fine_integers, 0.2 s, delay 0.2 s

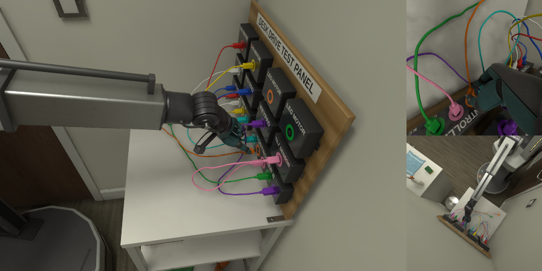R 837 298 90, 81 -11 -57, -29 78 -56, 0, tips 15 36 122, 16 62 122, 7 33 70, -8 29 65, -17 30 56. Base. Camera 758 -191 644, -7 69 -72, 99 13 2
83670,29775,8979,-6730,21165,-4956,0,1518,3558,12156,1612,6219,12224,668,3272,6997,-824,2858,6460,-1703,3045,5648,0,0,0

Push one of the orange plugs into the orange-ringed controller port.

84221,30024,9003,-6641,21216,-5020,37,1710,5120,11562,1817,4782,11837,667,3270,6959,-849,2873,6261,-1643,3046,5744,6,-2,-3
